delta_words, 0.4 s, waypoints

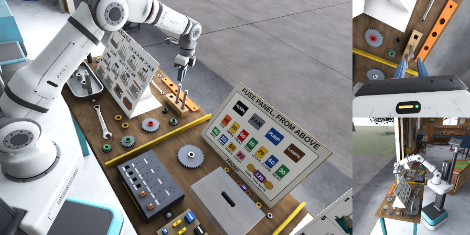R 100 577 830, -1 100 0, 40 0 91, 28. Base. Camera 774, 9 71 70, 99 -13 0

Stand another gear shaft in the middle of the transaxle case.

R down 74 near 1 tipaway 0 B500500500
